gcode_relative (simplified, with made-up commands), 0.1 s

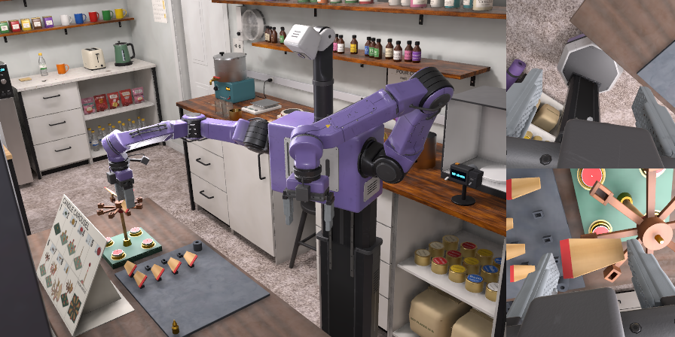R 434 -566 233, 0 0 -100, -28 -96 0, 72. L 424 183 358, 0 0 -100, 25 -97 0, 94. Base. Camera 1396 831 987, -71 -60 -38, -62 78 -7

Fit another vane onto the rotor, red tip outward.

T1 G91 G1 X4.8 Y5.1 Z9.8
